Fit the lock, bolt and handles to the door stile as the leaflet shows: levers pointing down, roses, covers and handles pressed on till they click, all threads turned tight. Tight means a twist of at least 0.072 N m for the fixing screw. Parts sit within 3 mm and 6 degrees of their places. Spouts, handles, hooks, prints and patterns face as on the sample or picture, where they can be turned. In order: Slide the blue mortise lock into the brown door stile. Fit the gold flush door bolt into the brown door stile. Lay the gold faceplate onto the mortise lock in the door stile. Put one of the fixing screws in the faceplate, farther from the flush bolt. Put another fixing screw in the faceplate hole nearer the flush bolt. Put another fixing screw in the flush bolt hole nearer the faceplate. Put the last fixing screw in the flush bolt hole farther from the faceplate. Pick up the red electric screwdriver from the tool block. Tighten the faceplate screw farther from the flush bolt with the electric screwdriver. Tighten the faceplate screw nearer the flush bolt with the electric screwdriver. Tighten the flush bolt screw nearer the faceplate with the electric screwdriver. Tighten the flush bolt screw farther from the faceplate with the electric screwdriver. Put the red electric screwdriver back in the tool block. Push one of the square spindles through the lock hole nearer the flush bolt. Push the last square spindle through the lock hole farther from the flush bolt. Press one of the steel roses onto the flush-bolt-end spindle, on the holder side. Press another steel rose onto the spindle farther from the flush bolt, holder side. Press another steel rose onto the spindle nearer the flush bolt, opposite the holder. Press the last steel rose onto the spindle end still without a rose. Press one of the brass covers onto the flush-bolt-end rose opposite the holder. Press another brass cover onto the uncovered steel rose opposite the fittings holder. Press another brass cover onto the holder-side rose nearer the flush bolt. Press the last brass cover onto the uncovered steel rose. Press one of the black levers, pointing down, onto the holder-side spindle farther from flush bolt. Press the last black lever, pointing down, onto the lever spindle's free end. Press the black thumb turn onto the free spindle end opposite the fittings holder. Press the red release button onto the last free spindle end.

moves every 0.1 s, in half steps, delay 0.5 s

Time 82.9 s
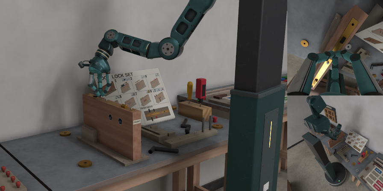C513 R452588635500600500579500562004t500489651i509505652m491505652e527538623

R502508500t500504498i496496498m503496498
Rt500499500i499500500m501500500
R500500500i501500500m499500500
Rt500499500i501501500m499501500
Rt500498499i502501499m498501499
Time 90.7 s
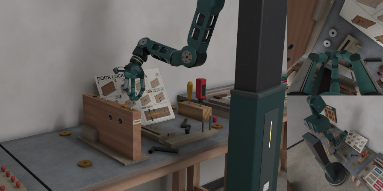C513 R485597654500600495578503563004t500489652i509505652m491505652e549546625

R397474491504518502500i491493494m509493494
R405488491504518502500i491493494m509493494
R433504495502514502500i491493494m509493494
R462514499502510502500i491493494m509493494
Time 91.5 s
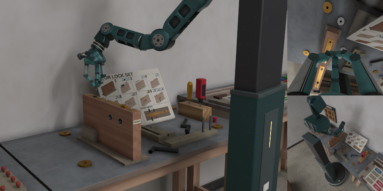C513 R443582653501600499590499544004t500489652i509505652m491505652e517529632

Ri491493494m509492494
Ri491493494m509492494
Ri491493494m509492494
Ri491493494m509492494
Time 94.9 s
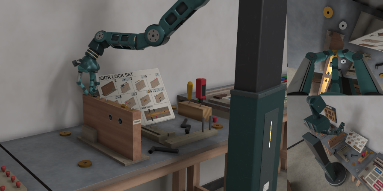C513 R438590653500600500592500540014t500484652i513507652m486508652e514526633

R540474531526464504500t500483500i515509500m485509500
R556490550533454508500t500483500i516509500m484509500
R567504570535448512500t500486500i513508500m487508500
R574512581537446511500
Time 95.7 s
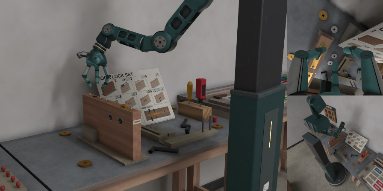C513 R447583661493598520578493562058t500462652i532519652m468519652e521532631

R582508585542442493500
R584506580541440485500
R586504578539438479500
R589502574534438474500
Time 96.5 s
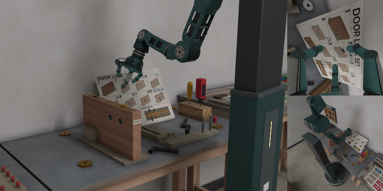C513 R479586696460578548510452587071t500456652i538522652m462522652e545543634

R600486555511444459500
R602484551509444461500
R603480547505444462500
R605480543501442462500
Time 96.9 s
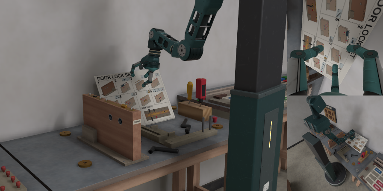C513 R498586710457578545463439570071t500456652i538522652m462522652e549542639

R607480539500440464500
R609482533498438466500
R610486526498436466500
R610490522496436466500
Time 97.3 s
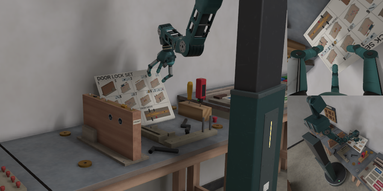C513 R520584721463586535425450543071t500456652i538522652m462522652e552539647

R612496518494434466500
R611500514492434468500
R601506511492436470500
R585510508492444474500
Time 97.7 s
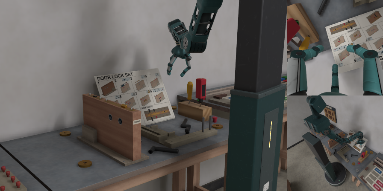C513 R543580728473594520404472506071t500456652i538522652m462522652e556536654

R558514504495460482500
R534516502497474488500
R514514499498488494500
R504508500
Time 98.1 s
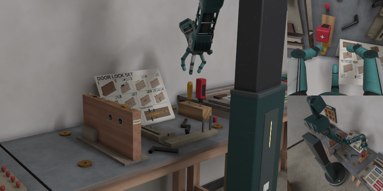C513 R566579731489599506408492462071t500456652i538522652m462522652e562535657

hold
R498502500
hold
hold
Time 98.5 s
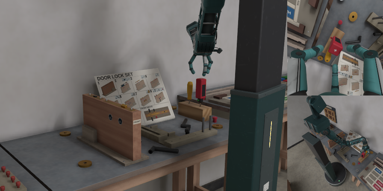C513 R577582731500600500421500439071t500456652i538522652m462522652e566536656

hold
R500510500
R498526500
R498548500
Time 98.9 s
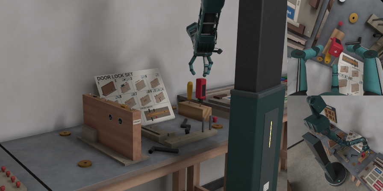C513 R577583731500600500421500439071t500456652i538522652m462522652e566536656

R498566500
R498580498
R496586498502498500500
R496578500
R496566500
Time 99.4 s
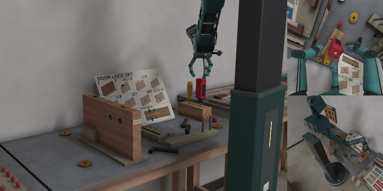C513 R577587731500600500421500439071t500456652i538522652m462522652e566536655

R498546502
R500532500t500503500i498499500m502499500
R500522500t500505500i496498500m504498500
R500518498
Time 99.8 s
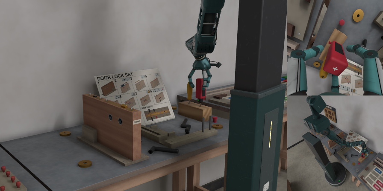C513 R577603731500600500421500438071t500456652i538522652m462522652e566536655

R500510500t500505500i496498500m504498500
Rt500505500i496498500m504498500
R500502500t500505500m504497500
Rt500505500i497498500m504497500
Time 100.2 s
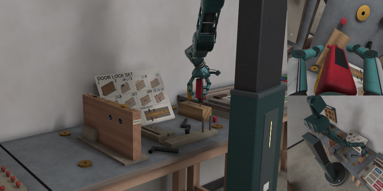C513 R576612731500600500421500438069t500457652i537522652m463522652e566535657

Rt500505500i497498500m504498500
Rt500505500i497498500m504498500
Rt500505500i497498500m504498500
Rt500504500i501500500m504498500
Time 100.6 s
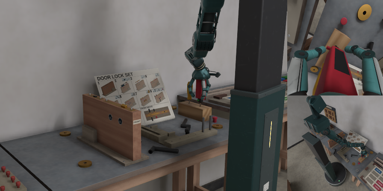C513 R576614731500600501421500438058t500464652i533519652m467519652e566534658

Rt500504500m504498500
Rt500509497i488493497m511493496
Rt500527487i466480482m533481480
Rt500541473i451472461m547473458
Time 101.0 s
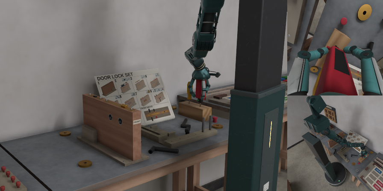C513 R576614731500600501421500438048t500470652i530517652m472516652e566534658

Rt500543468i449471453m550471450
Rt500542469i450471454
R498498498m549472451
R498488498t500541470
R500474500
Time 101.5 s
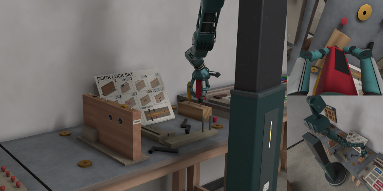C513 R576614731500600501421501438040t500474652i528516652m475514652e566534658

R500450500
R500430500
R498422498
R490418497502498502500
R463426485512492503500
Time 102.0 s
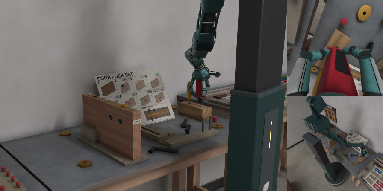C513 R576614731501600501421501438039t500476651i527516651m476514651e566535657

R436434472522484504500
R417440462524478504500
R411438460522474504500
R409438464518472505500
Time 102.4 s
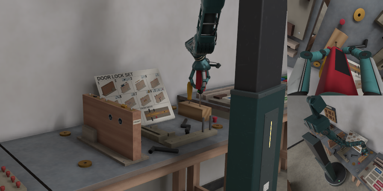C513 R576600731500600501421501438039t500476651i527516651m476514651e566537654

R412438468514472503500
R418444476512476501500
R427452481508480499500
R445466486504486500500
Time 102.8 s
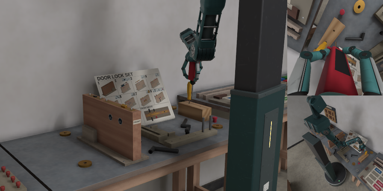C513 R563587726497599515429508430039t500476651i527516651m476514651e563543642

R465476492502492500500
R486488495
hold
hold
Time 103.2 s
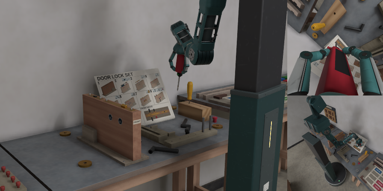C513 R545575720492597524443515419039t500476651i527516651m476514651e560546634

hold
R500498500 B498500505
B493500517
B486500536
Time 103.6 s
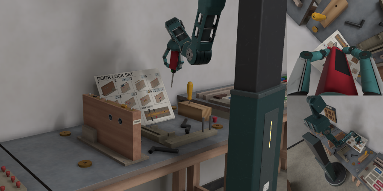C513 R539571718491596525447517417039t500476651i527516651m476514651e558546633

R502496496 B480499556
R502494494 B475498571
B473498578
R500496496 B473498576
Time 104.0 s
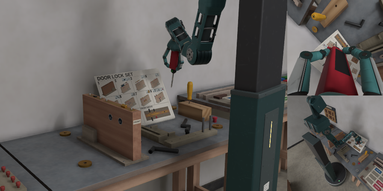C513 R539571718491596525447517417039t500476651i527516651m476514651e558546633

B476498569
B481498555
R500500504 B489499535
hold
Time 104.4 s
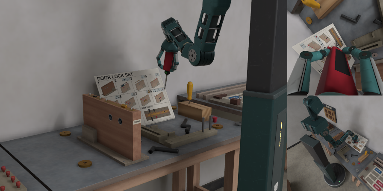C513 R528571705488596523459517410039t500476651i527516651m476514651e559546626

R500500504t500540471i449472454
Ri449472454
Ri449472454
Ri449472454
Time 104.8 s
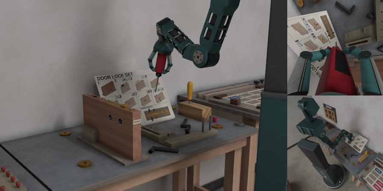C513 R518571688484596521475517405039t500476651i527516651m476514651e561546615

Ri449472454
Ri449472454
Ri449472454
Ri449472453
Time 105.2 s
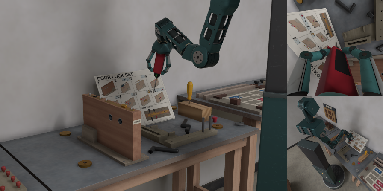C513 R516571688484596521476517404039t500476651i527516651m476514651e561546613

Ri449472453
Ri449473453
R499494490500498500500i449473453
R494492478500494498500i449473453
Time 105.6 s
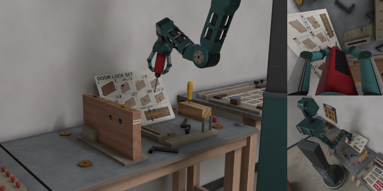C513 R517571688484596521476517404039t500476651i527516651m476514651e562546613

R487488457500488498500i449473453
R481484435500482496500i449473453
R474480414502476494500i449473453
R471478400502472494500i449473453
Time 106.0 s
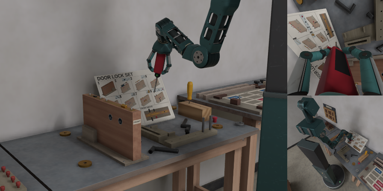C513 R517571688484596521476517404039t500476651i527516651m476514651e562546613

R471478394500470494500i449473453
R473480396498470494500i449473453
R473482394496468494500i449473453
R471482394496468494500i449473453
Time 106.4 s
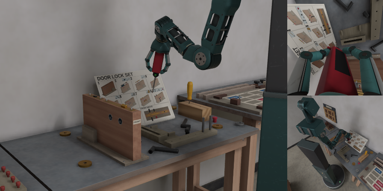C513 R514569678484597520486517403039t500476651i527516651m476514651e563547610

R469484394495466492500i449473453
R467486394495464492500i449473453
R465484394495464492500i449473453
R465484394495464490500i449473453
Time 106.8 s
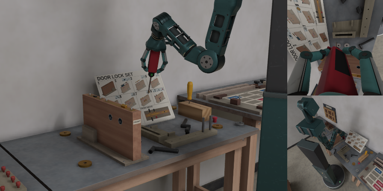C513 R508565656484597517507518402039t500476651i527516651m476514651e565549602

R465482396495464490500i449473453
R465480396495462490500i449473453
R465478394495460490500i449473453
R467478394495460488500i449473453
